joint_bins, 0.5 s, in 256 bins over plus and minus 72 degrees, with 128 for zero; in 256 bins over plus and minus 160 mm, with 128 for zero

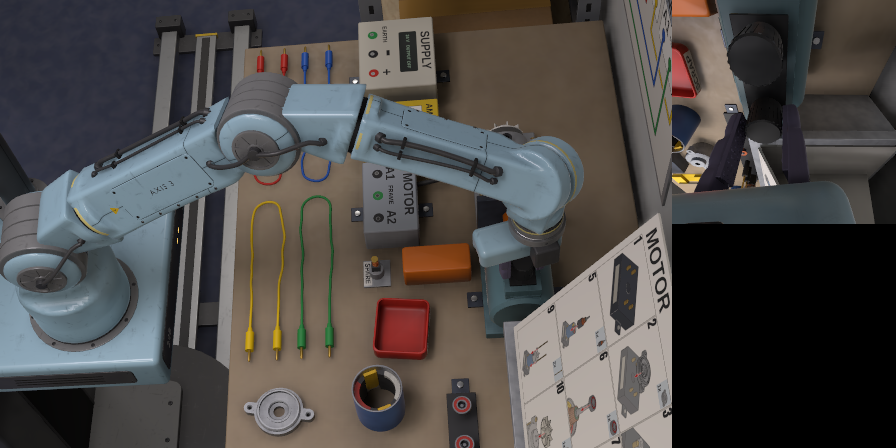R joints -3 52 -20 56 -10 88 37, 719 -61 144, 0 -1 -100, 97 24 0, 34. Torso joints 506. Camera 606 -789 1434, -10 53 -84, 99 0 -11

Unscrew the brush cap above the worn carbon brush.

120 131 102 132 148 131 220 121 128
